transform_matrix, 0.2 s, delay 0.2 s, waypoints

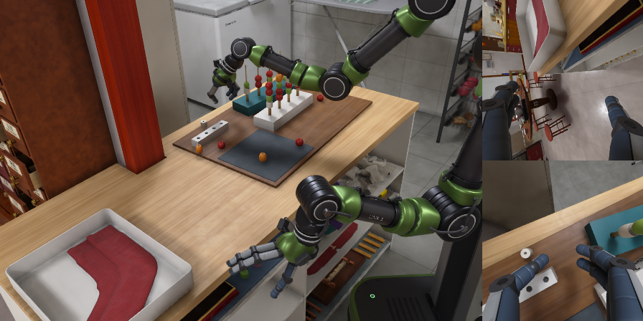R 693 -529 116, 13 -40 -91, -88 -47 8, 41, tips 0 -30 145, 12 28 146, -12 28 146. L 593 352 102, 78 20 -60, -58 -15 -80, 126, tips 0 75 145, 12 -74 147, -12 -74 147. Base. Camera 581 1011 861, 3 -83 -56, -100 0 -6
right matrix: 0.464 -0.876 0.130 0.693 -0.786 -0.475 -0.396 -0.529 0.409 0.081 -0.909 0.116; gripper: 0.041; thumb: 0.000 -0.030 0.145; index: 0.012 0.028 0.146; middle: -0.012 0.028 0.146
left matrix: 0.248 -0.578 0.777 0.593 -0.969 -0.149 0.198 0.352 0.002 -0.802 -0.597 0.102; gripper: 0.126; thumb: 0.000 0.075 0.145; index: 0.012 -0.074 0.147; middle: -0.012 -0.074 0.147
base: 0.000 0.000 0.000

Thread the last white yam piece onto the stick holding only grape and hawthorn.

right matrix: 0.518 -0.846 0.131 0.769 -0.770 -0.527 -0.360 -0.498 0.374 0.086 -0.924 0.071; gripper: 0.040; index: 0.012 0.029 0.146
left matrix: 0.247 -0.578 0.778 0.593 -0.969 -0.150 0.197 0.352 0.003 -0.802 -0.597 0.102
